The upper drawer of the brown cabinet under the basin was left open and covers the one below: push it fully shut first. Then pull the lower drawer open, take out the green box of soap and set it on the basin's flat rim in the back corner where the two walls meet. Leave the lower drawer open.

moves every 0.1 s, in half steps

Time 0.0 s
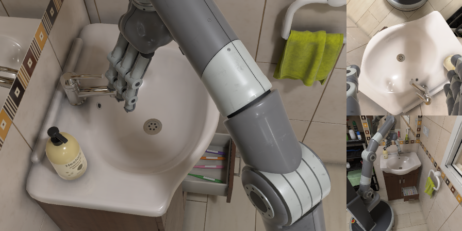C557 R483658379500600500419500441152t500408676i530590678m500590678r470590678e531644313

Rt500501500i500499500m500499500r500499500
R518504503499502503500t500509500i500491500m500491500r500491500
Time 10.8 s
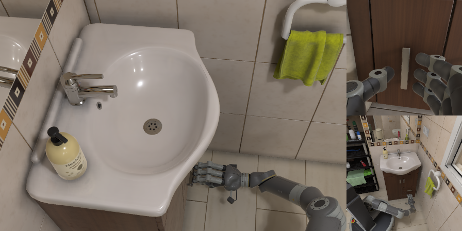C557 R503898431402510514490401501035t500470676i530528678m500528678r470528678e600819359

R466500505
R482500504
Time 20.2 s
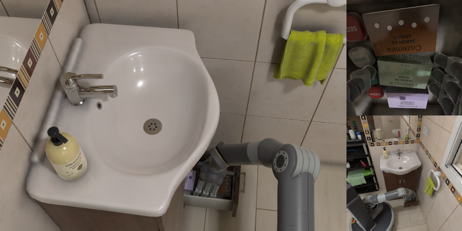C557 R512902428481598508475503403101t500436676i530560678m500561678r470561678e567759375

Rt500507500i500496500m500496500r500496500
Rt500508500i500495500m500495500
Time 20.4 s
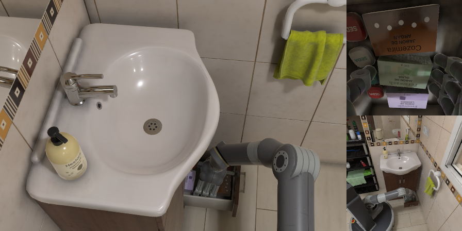C557 R512902428481598508475503403098t500438676i530559678m500559678r470559678e567759375

Rt500507500m500495500r500496500
Rt500503500i500495500m500495500r500495500
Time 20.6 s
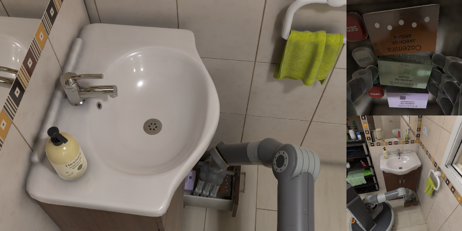C557 R512902428481598508475503403091t500442676i530556678m500556678r470557678e567758375

Ri500495500m500495500
Rt500502500i500495500m500495500r500495500
Rt500503500i500501500m500495500r500495500
Rt500498500i500501500m500500501r500495500
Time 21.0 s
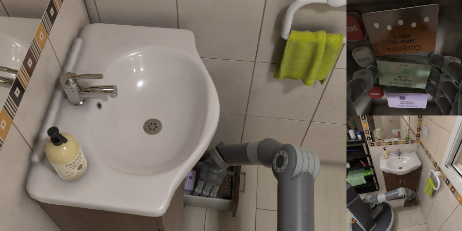C557 R512902428481598508475503403088t500442676i530554678m500553678r470553678e567758375

Rm500501500r500495500
Rt500504500i500498500m500498500r500499500
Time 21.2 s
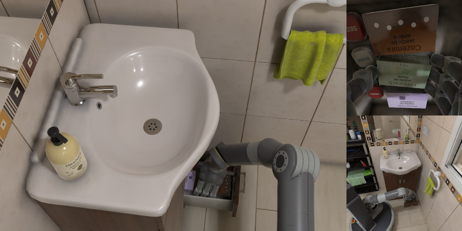C557 R512902428481598508475503403089t500441676i530554678m500553679r470551678e567758375

Rt500511500i500495500m500494500r500497500
Rt500518499i500492499m500492499r500495499
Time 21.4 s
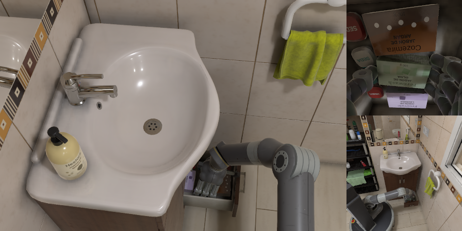C557 R512902428481598508475503403087t500442676i530553678m500552678r470551678e567759375

R500500500i500492499m500492499r500493499
R504488499t500517499i500491499m500491499r500492499
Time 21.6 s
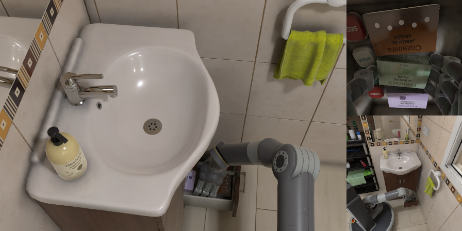C557 R512902428481598508475503403085t500443676i530553678m500552678r470551678e567758375

R506470498
R508452499
